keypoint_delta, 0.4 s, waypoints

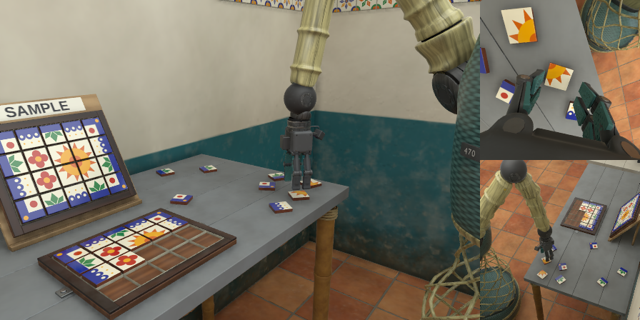R 158 353 998, -1 100 -1, 17 0 -98, 64. Base. Camera 410, 0 28 96, 100 1 0

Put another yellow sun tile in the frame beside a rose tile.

R506512506502500502501501502 B500500500
